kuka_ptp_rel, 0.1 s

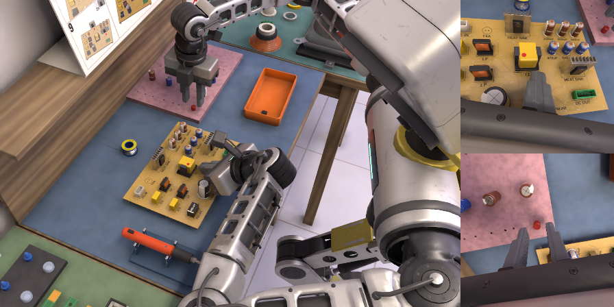R joints 107 54 -107 97 -80 86 -34, 464 -276 809, 0 0 -100, -97 26 0, 26. L joints 75 14 -91 122 25 -82 78, 402 -90 789, 67 -40 -63, -52 -86 0, 0. Torso joints 228. Base. Camera 292 487 1535, 7 -64 -76, -99 -14 3

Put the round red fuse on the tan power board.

R: PTP_REL {A1 -0.67, A2 0.02, A3 -0.20, A4 0.01, A5 -0.46, A6 -0.69, A7 0.00}
